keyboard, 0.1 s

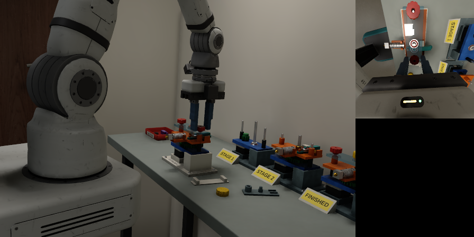R 73 219 998, -1 100 0, 85 1 53, 32. Base. Camera 349, 1 20 98, 100 -5 0

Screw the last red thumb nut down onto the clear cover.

> q13
